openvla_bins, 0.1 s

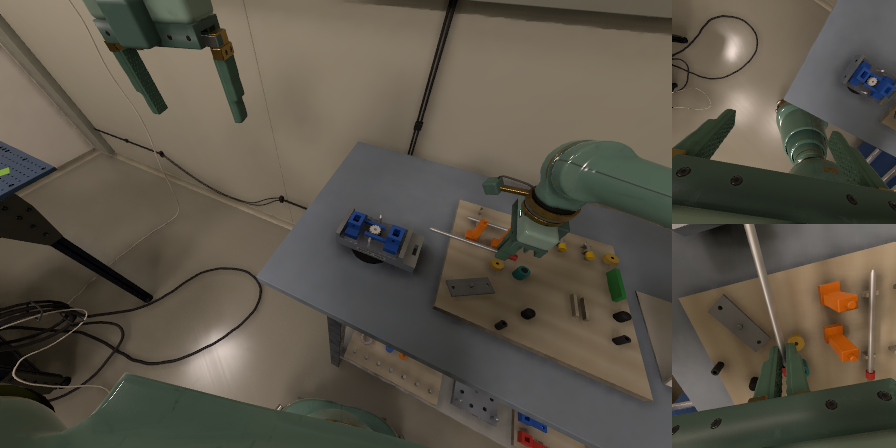R 341 56 494, 1 62 78, 44 -71 55, 7. L -186 -157 323, 0 62 78, 98 15 -12, 110. Base. Camera 514, 0 -62 -78

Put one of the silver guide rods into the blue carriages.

126 132 133 128 128 128 0 128 128 128 128 128 128 255 128 128 128
